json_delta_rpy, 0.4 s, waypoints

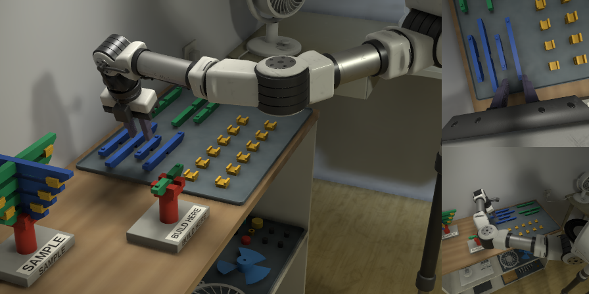R 829 -66 103, -15 -34 -93, -92 39 1, 28. Base. Camera 647 1374 814, 0 -89 -46, -100 -1 1

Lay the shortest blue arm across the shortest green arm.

{"arm": {"position": {"x": 13.0, "y": -55.5, "z": -48.4}, "rotation": {"roll": -0.1, "pitch": -0.3, "yaw": 0.1}}}
